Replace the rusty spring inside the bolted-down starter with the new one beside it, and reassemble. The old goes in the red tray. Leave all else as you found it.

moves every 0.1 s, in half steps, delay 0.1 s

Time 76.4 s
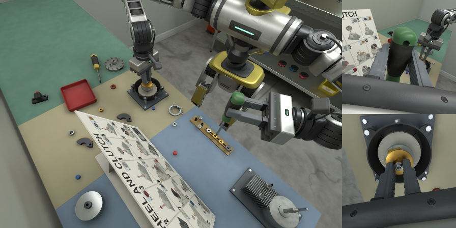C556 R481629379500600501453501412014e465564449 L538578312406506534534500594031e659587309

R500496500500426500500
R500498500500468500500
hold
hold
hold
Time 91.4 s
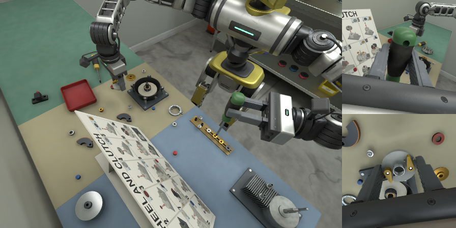C556 R449629371501600500436501577053e465565440 L538578312406506534534500594031e659587309

R467566489
R487576495
R498568500
R502552500
R502532500
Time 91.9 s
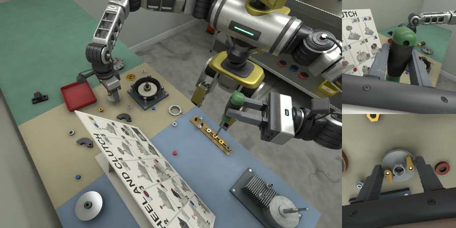C556 R445646369500600500436500577053e464572436 L538578312406506534534500594031e659587309

R500516500
hold
R500500500500500500514
hold
hold
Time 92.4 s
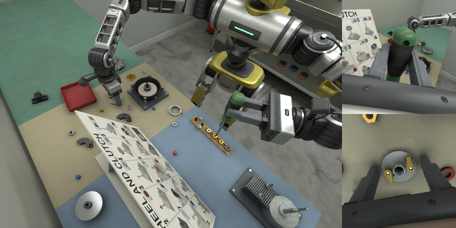C556 R445648369500600500436500577067e464573436 L538578312406506534534500594031e659587309

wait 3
R500488500
R500470500
R500444500
R504428502
R519426504
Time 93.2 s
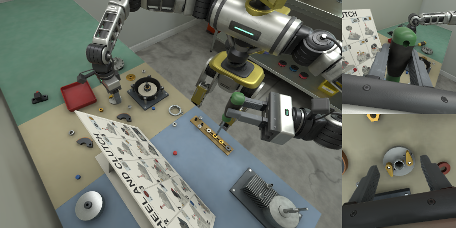C556 R445638369500600500436500577067e464569438 L538578312406506534534500594031e659587309

R535434510
R562452518e503470532
R585470523500500500496
R599480528
R602484530502500500496
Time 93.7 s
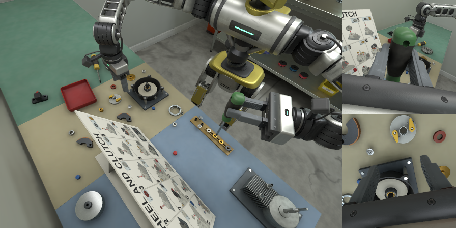C556 R463626374500600499436500577063e465563446 L538578312406506534534500594031e659587309

R593494527502500500495
R579508522500500498496
R554532515500500498496
R529554509500500498496
R510562503500500498496e497516490
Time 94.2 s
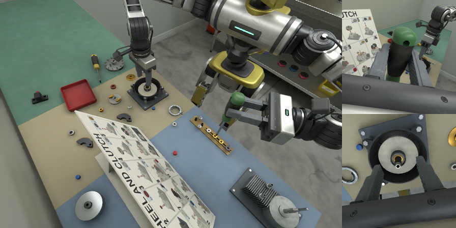C556 R480629379499600500436500577053e465564449 L538578312406506534534500594031e659587309

R502554500500500500496
R500536500500500500496
R500520500
hold
R500502500
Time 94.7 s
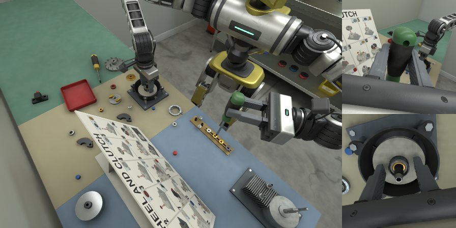C556 R480639379500600500436500577046e464567447 L538578312406506534534500594031e659587309

R500500500500500500496
hold
R500500500500500500496
hold
R500500500500500500496
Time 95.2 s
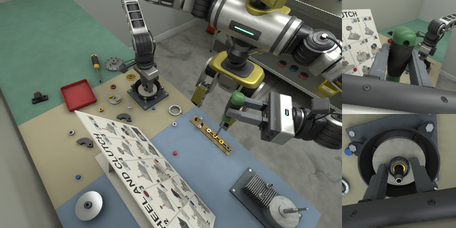C556 R480639379500600500436500577038e464567447 L538578312406506534534500594031e659587309

hold
R500500500500500500496
hold
R500500500500500500496
hold
R500500500500500500496
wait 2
R500492500
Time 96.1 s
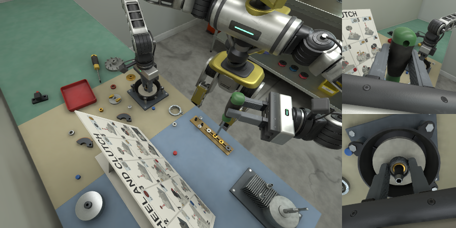C556 R480639379500600500436500577031e464567447 L538578312406506534534500594031e659587309

R500482500
R500458500
R498438502
R489432507
R473442515
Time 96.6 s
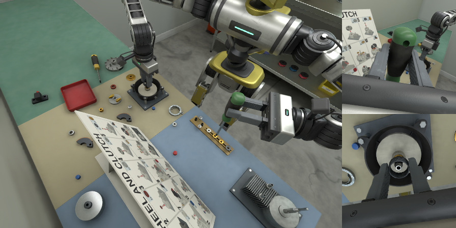C556 R480628380500600499436500577031e465563450 L538578312406506534534500594031e659587309

R447468528
R424492540
R409510550e505518552
R405516552e507516548
R407518552e506518538
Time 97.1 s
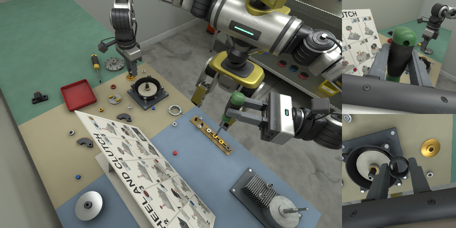C556 R460625390501600499436501577031e466566462 L538578312406506534534500594031e659587309

R410522547e505518530
R430536539
R451550527
R475566513
R492572503
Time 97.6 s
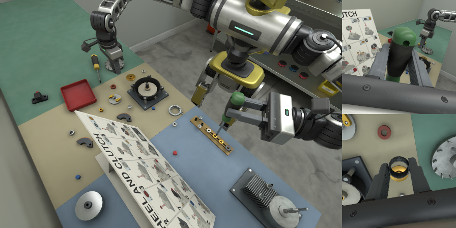C556 R444636399500600500436501577031e467571467 L538578312406506534534500594031e659587309

R500564500
R500548500
R500528500
R500514498
hold
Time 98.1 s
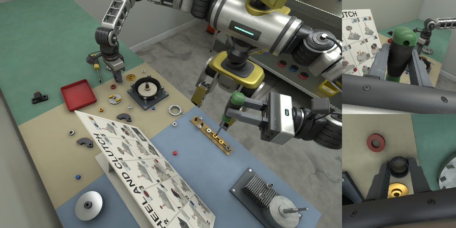C556 R443648399500600500436500577031e466574465 L538578312406506534534500594031e659587309

R500502500500500500515
hold
hold
hold
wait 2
R500486500
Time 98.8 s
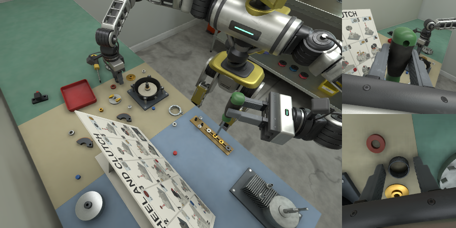C556 R443648399500600500436500577046e466574465 L538578312406506534534500594031e659587309

R500468500
R502442500
R506422497e505476508
R521424488
R540436478
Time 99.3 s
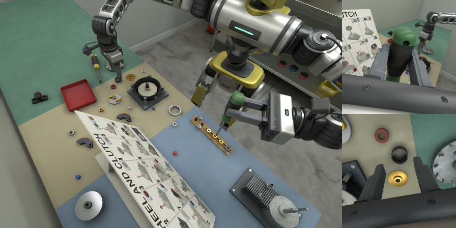C556 R445633398500600499436500577046e467570467 L538578312406506534534500594031e659587309

R567458465
R588474453
R597482448
R597486446e495472450
R593492450
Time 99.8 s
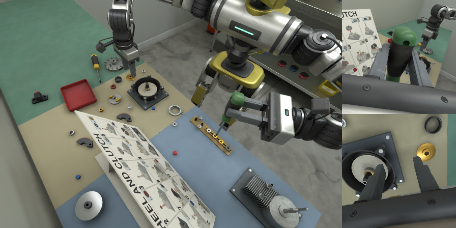C556 R470625385499600500436500577046e466565458 L538578312406506534534500594031e659587309

R582502455500500500496
R557530470
R530554483500500498496
R512564495
R502558500
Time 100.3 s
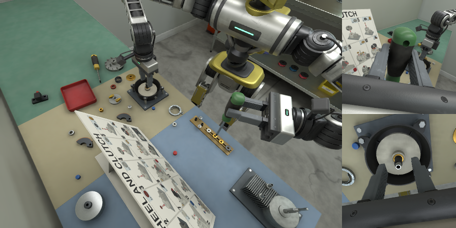C556 R481634379500600500436500577040e465565448 L538578312406506534534500594031e659587309

R500540500
R500520500
R500508500
hold
hold
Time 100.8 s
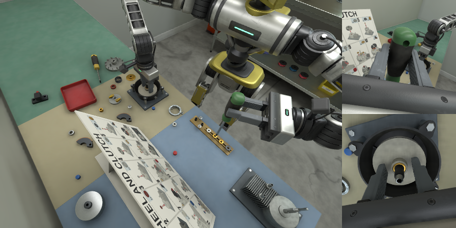C556 R481640379500600500436500577040e464567447 L538578312406506534534500594031e659587309

R498500500500500500496
hold
R500500500500500500496
hold
R500498500500500500496
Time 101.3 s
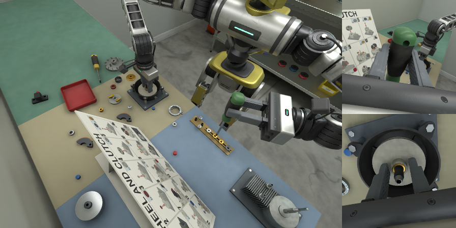C556 R480640379500600500436500577032e464567447 L538578312406506534534500594031e659587309

hold
R500500500500500500496
hold
R500500500500500500496
hold
R500500500500500500496
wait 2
R500492500
R500480500
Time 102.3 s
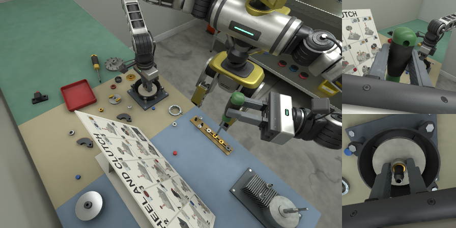C556 R480640379500600500436500577025e464567448 L538578312406506534534500594031e659587309

R500454500e505478506
R500432500e507468507
R501418494
R505418485
R512442459
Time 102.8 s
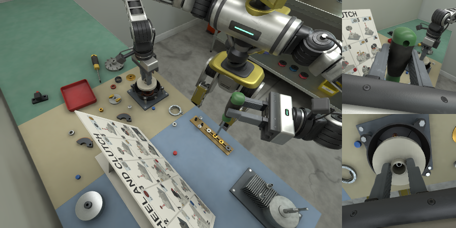C556 R481624378500600500436500577025e466560448 L538578312406506534534500594031e659587309

R521474431
R527500407
R529512394
R531518390
R529522394
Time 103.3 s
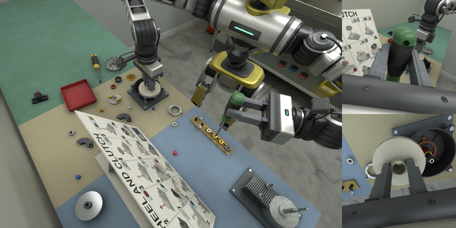C556 R487620357500600501436500577025e470558423 L538578312406506534534500594031e659587309

R525532411e531512414
R517546434e525520435
R508564463e512532461
R503578486e502538480
R500570496e499530490
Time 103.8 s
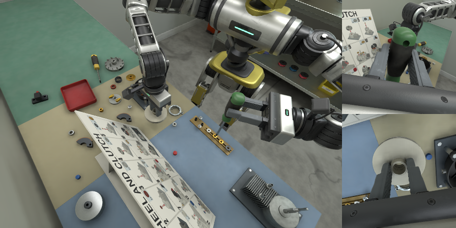C556 R492632339500600500436500577025e475564408 L538578312406506534534500594031e659587309

R498554500
R500534500
R500518500
hold
R500500502500500500515
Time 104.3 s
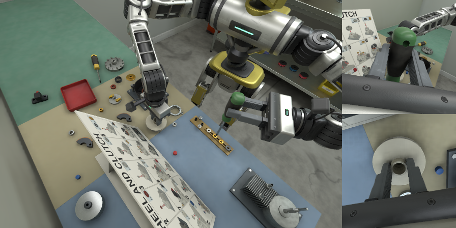C556 R492643339500600500436500577025e475568406 L538578312406506534534500594031e659587309

R500500502
hold
hold
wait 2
R500488500
R500472500
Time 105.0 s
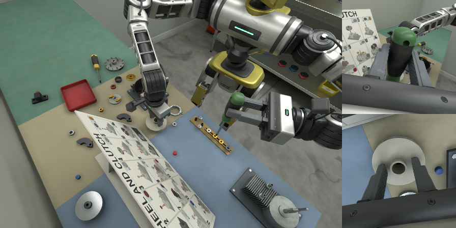C556 R492642339500600500436500577040e475568407 L538578312406506534534500594031e659587309

R498450504498500502500
R495436513
R486438536495500507500
R478454559489500513500
R468470580486500518500
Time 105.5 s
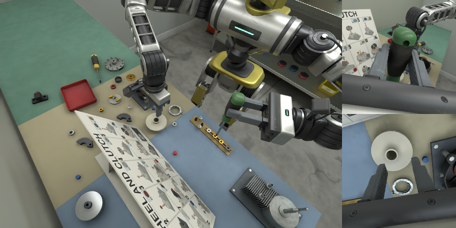C556 R489628346495600495436500577040e472560417 L538578312406506534534500594031e659587309

R463480592486500518500
R462484598484500520500
R464486596484500520500
R468492584486500518500e493506607
R475502569489500513504e501510586
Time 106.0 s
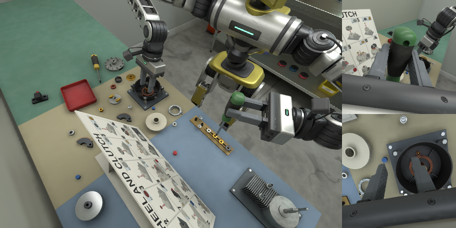C556 R479624371478595480436501577040e466558447 L538578312406506534534500594031e659587309

R484510542495500509500e501512552
R492512521498500504500
R497508506
hold
hold
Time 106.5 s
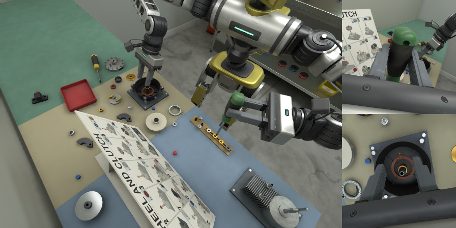C556 R477626377474594478436500577044e466561455 L538578312406506534534500594031e659587309

hold
R491508493500500500488
R482516486500500500474
R480530482502498500500
R482544482
R489554489
